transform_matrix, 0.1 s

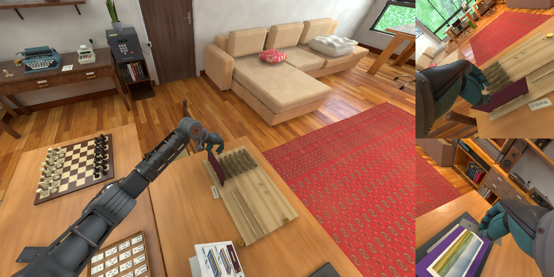R 269 -468 148, 1 -1 -100, -51 -86 1, 4, tips 15 37 125, 23 52 124, 7 59 127, -10 42 58. L 674 163 195, -2 -1 -100, -72 70 1, 20, tips 15 -30 124, 24 -65 126, 6 -64 125, -10 -41 66. Base. Camera 233 28 816, 62 24 -75, 36 -93 0
right matrix: 0.863 -0.506 0.008 0.269 -0.505 -0.863 -0.015 -0.468 0.014 0.009 -1.000 0.148; gripper: 0.004; thumb: 0.015 0.037 0.125; index: 0.023 0.052 0.124; middle: 0.007 0.059 0.127; ring: -0.010 0.042 0.058
left matrix: -0.695 -0.719 -0.015 0.674 -0.719 0.695 -0.007 0.163 0.016 0.006 -1.000 0.195; gripper: 0.020; thumb: 0.015 -0.030 0.124; index: 0.024 -0.065 0.126; middle: 0.006 -0.064 0.125; ring: -0.010 -0.041 0.066
base: 0.000 0.000 0.000

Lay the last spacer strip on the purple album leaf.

right matrix: 0.779 -0.627 0.007 0.248 -0.627 -0.779 -0.016 -0.488 0.015 0.008 -1.000 0.136; gripper: 0.000; thumb: 0.016 0.045 0.122; middle: 0.006 0.053 0.124; ring: -0.010 0.041 0.059
left matrix: -0.694 -0.720 -0.017 0.674 -0.720 0.694 -0.007 0.163 0.017 0.007 -1.000 0.195; middle: 0.006 -0.065 0.125
